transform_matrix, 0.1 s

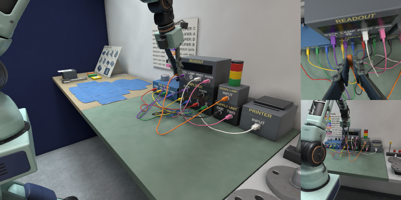R 673 22 206, 40 7 -91, 14 -99 -1, 12. Base. Camera 131 -537 355, 54 77 -35, 81 -58 -3
matrix: 0.907 0.136 0.399 0.673 0.119 -0.991 0.067 0.022 0.405 -0.013 -0.914 0.206; gripper: 0.012
base: 0.000 0.000 0.000

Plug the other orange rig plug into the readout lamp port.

matrix: 0.912 0.021 0.410 0.702 0.016 -1.000 0.017 0.024 0.411 -0.009 -0.912 0.190; gripper: 0.000
